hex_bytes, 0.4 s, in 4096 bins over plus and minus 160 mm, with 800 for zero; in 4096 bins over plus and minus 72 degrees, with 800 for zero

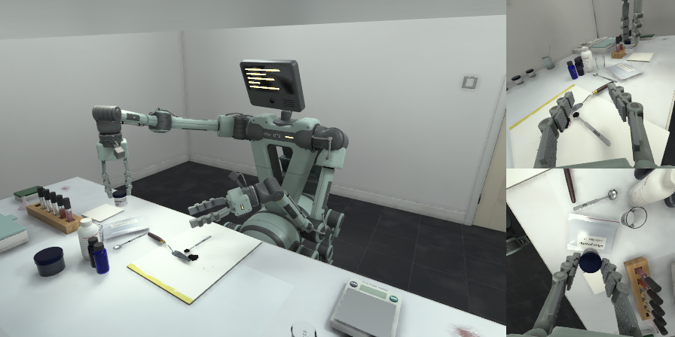R -425 396 885, 1 100 0, -91 0 -42, 41. L -163 429 782, -94 26 -23, -24 0 97, 66. Camera 519, 0 34 94, 100 -1 0

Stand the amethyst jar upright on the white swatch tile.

484A268FA800800800C1A8008008008008008006D5
